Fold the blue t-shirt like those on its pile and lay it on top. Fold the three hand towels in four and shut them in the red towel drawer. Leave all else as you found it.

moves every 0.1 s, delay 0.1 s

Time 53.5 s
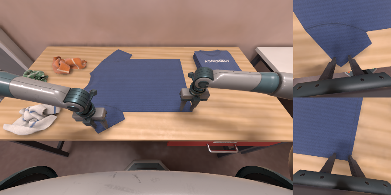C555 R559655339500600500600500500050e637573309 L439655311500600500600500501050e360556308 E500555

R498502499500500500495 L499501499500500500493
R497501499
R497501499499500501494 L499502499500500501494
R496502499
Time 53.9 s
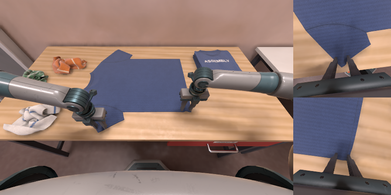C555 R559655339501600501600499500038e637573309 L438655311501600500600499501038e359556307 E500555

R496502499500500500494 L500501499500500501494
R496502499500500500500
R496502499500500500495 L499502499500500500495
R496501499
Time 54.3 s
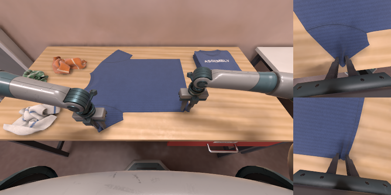C555 R558655339500600500600500500027e636573310 L438655311500600500600500501027e360556308 E500555

R496502499500500501494 L499502499500500500494
R496502499
R496502499500499500494 L499501498500500501494
R496502498
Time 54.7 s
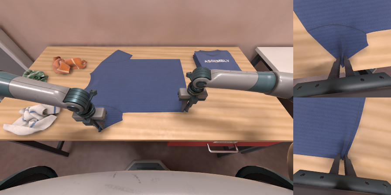C555 R557655339500600500600500500016e635573311 L439655311501600500600499500016e360556308 E500555

R496502498500500500496 L499502498500500501497
R496502499
R496502499 L499502499500500500495
R496502499
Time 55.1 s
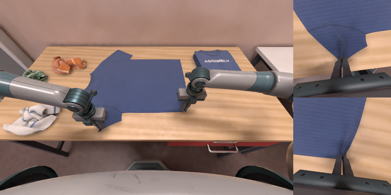C555 R555655338500600501600500500006e634574311 L438655311500600501600500500006e360556308 E500555

R496502499
hold
hold
R499501499
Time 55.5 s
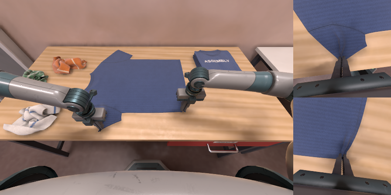C555 R554655339500600501600500500006e634574312 L438655311500600501600500500004e360556308 E500555

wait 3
R500499499499499500500 L499497500
R500497500 L499493501
R500494501498500500500 L500486503
R499491502498500501500 L500481505
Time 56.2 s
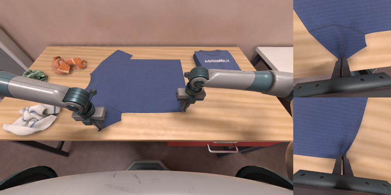C555 R554655338501600500600499501006e634574312 L438654311500600500600500501004e360556307 E500555

R500487503497500501500 L501475508
R500486505497500500500 L500472510501500500500
R500484506497500500500 L500468515
R500484508496500500500 L500466518
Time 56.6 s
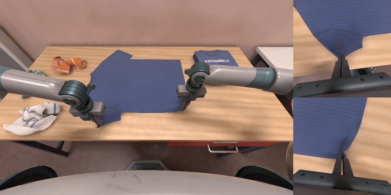C555 R554651340500600497600500501006e633572313 L438646314500600501600500500004e359551307 E500555

R500482510496500500500 L500465522501500500500e501473500
R500482512496500500500 L501465525
R500483513496500500500 L501467528502500501500
R500484514496500500500 L501468531
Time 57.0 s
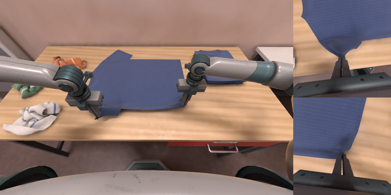C555 R554646343500600492600500501006e632569315 L438635321500600502600500500004e359543306 E500555

R500485515496500500500 L500470533
R500486516496500500500 L500472535501500500500
R500486517496500500500 L500474537502500500500
R500487518497500500500 L500476539e509485507
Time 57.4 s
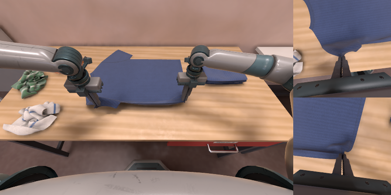C555 R554641348500599487600500501006e630567317 L438626332500600503600500501004e360537307 E500555

R500489519497500500500 L501478541502500500500e509486508
R500490519496500500500 L501480543502500500500e511489510
R500491520496500500500 L501483544e513492512
R500492521496500500500 L500486545502500500500e514494513
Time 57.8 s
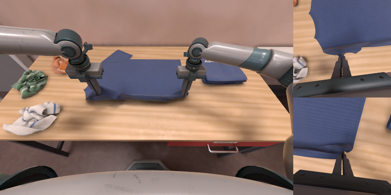C555 R554638355500599483600500501006e627565320 L439619346500600505600500501004e362532309 E500555

R500494521497500500500 L500490546
R499495521497500500500 L500492546502500500500
R500497521497500500500 L500495546502500500500
R500498521496500500500 L500498546502500500500
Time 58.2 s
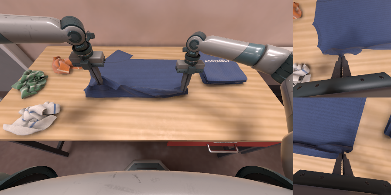C555 R554636362500598479600501501006e623564324 L439616360500600506600500501004e367531313 E500555

R500500521496499500500 L500501546502500500500
R500501521497500500500 L500504546503500500500e520504518
R500502521497500499500 L501507545
R500503520497500499500 L500510544
